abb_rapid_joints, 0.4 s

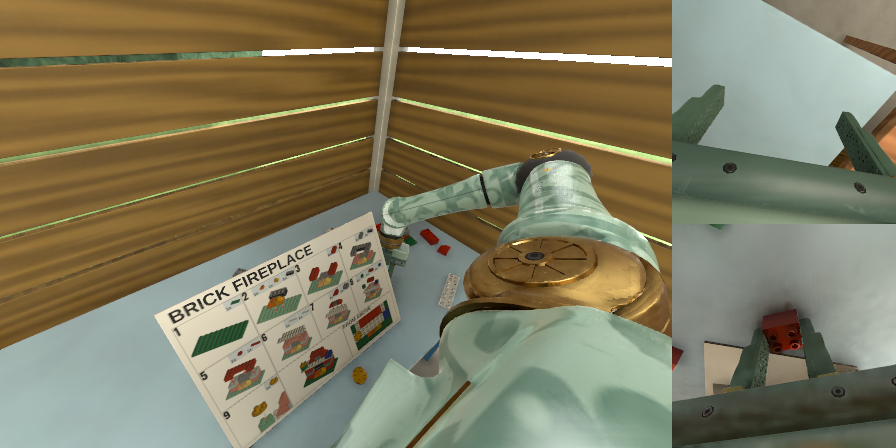R joints 64 90 -89 105 115 -67 -82, 328 -456 760, -7 24 -97, -95 -32 -1, 31. L joints 106 73 -78 137 147 -125 109, 351 290 1010, 0 0 -100, -1 100 0, 110. Torso joints 264. Base. Head -48 40. Camera 154 -63 1310, 51 -57 -64, -74 -67 0
T_ROB_R: MoveAbsJ [64.1,90.0,-88.8,105.3,114.8,-66.7,-81.7], vmax, fine, tool0;
T_ROB_R: g_MoveTo 30.8;
T_ROB_L: MoveAbsJ [105.7,73.4,-78.2,136.6,146.6,-124.8,108.5], vmax, fine, tool0;
T_ROB_L: g_MoveTo 110.0;
Set_torso [264.0];
Set_base [0.0,0.0,0.0];
Set_head [-48.1,40.1];

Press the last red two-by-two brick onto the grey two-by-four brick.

T_ROB_R: MoveAbsJ [64.6,91.6,-88.0,106.8,115.5,-67.2,-78.1], vmax, fine, tool0;
T_ROB_R: g_MoveTo 20.7;
T_ROB_L: MoveAbsJ [105.8,73.5,-78.2,136.7,146.6,-124.8,108.5], vmax, fine, tool0;
Set_base [0.0,-0.2,0.0];
